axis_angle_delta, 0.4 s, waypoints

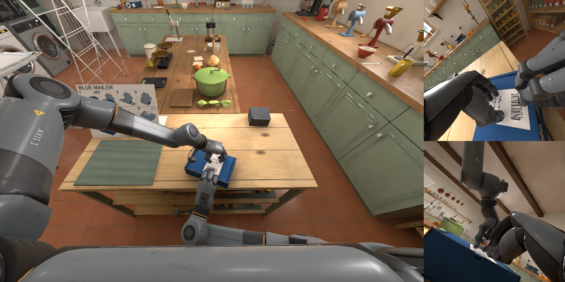R 393 9 879, 87 -24 -44, 40 -20 90, 14, tips 17 32 123, 25 62 125, 6 62 124, -13 40 66. L 473 -20 863, 1 -1 -100, -18 98 -2, 32, tips 17 -22 124, 26 -71 125, 6 -70 124, -13 -40 66. Head -1 52. Camera 123 0 1450, 62 -1 -78, -1 -100 0

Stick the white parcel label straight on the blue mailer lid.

right position: -3.0 1.0 -1.0; rotation: 0.06 0.99 -0.15 7.1; gripper: 1.4; thumb: -0.1 0.0 0.1; index: 0.0 0.0 0.0; middle: 0.0 -0.1 0.0; ring: 0.0 0.0 -0.1
left position: 1.4 -0.6 -1.0; rotation: -0.77 0.49 0.41 0.5; gripper: 2.6; thumb: 0.1 -0.7 -0.1; index: 0.0 0.1 0.0; middle: 0.0 -0.1 0.1; ring: 0.0 0.0 0.0
